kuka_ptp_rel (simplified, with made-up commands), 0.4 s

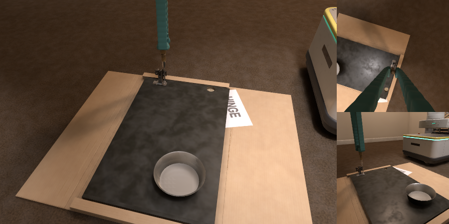R joints -5 51 99 0 29 -6, 930 78 227, 0 0 -100, 19 -98 0, 22. Torso joints 34. Camera 691 913 681, 19 -70 -69, -97 -24 -2

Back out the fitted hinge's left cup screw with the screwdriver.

PTP_REL {A1 -0.17, A2 0.02, A3 -0.10, A4 -0.38, A5 0.05, A6 -34.65}
GRIP(13.1)
